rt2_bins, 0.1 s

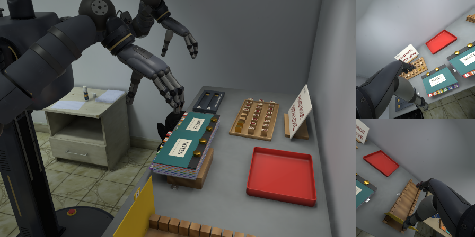R 556 -264 1143, 0 0 -100, 100 0 0, 96, tips 15 -12 123, 21 106 124, 4 106 125, -13 107 122, -28 104 102. L 489 250 1111, 0 0 -100, -100 0 0, 96, tips 15 12 123, 21 -106 124, 4 -106 125, -13 -107 122, -28 -104 102. Base. Camera 768 -890 1433, -22 87 -45, 97 23 -2

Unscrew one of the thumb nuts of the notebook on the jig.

0 128 128 128 128 128 128 0 128 128 128 128 128 128 128 128 128 128 128 128 128 128 128 128 128 128 128 128 128 0 128 128 128 128 128 128 128 128 128 128 128 128 128 128 128 128 128 123
